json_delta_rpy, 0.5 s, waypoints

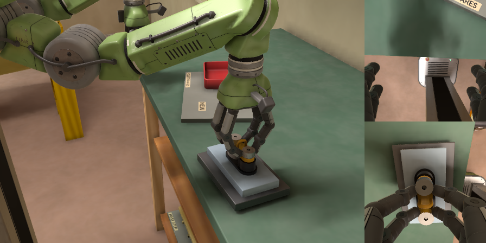R 447 -369 82, 1 0 -100, -100 -5 -1, 18, tips 19 -17 147, 18 16 147, -18 17 147, -18 -16 147. L 356 155 96, 0 0 -100, 0 -100 0, 126, tips 18 74 147, 18 -74 147, -18 -74 147, -18 74 147. Base. Camera 168 -927 491, 24 83 -50, 95 -30 -3

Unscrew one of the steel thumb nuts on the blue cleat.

{"right": {"position": {"x": 5.6, "y": -29.0, "z": 0.0}, "rotation": {"roll": 0.2, "pitch": 0.2, "yaw": -7.8}, "grip": 0.02, "thumb": {"thumb_x": -0.2, "thumb_y": 4.2, "thumb_z": -2.0}, "index": {"index_x": 0.0, "index_y": -1.5, "index_z": -0.2}, "middle": {"middle_x": 0.0, "middle_y": -6.0, "middle_z": -1.9}, "ring": {"ring_x": 0.0, "ring_y": 1.3, "ring_z": -0.8}}, "left": {"position": {"x": -0.2, "y": -0.1, "z": 0.1}}, "base": {"forward": 0.2, "left": 0.1, "turn_left": 0.0}}
